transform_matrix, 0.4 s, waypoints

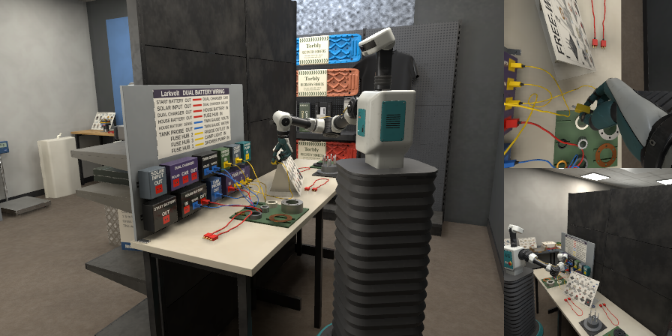R 371 -416 1070, 53 13 -84, -72 -45 -53, 4, tips 17 34 124, 16 60 125, 7 45 63, -10 43 56, -22 42 51. Base. Camera 592 1470 1453, -5 -98 -21, -100 5 -2
matrix: 0.445 -0.721 0.531 0.371 -0.884 -0.449 0.130 -0.416 0.145 -0.527 -0.837 1.070; gripper: 0.004; thumb: 0.017 0.034 0.124; index: 0.016 0.060 0.125; middle: 0.007 0.045 0.063; ring: -0.010 0.043 0.056; little: -0.022 0.042 0.051
base: 0.000 0.000 0.000

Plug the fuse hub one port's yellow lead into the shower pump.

matrix: 0.725 -0.453 0.518 0.420 -0.632 -0.738 0.239 -0.438 0.273 -0.500 -0.821 1.110; gripper: 0.000; thumb: 0.016 0.044 0.121; index: 0.017 0.049 0.121; ring: -0.010 0.042 0.056; little: -0.022 0.042 0.050
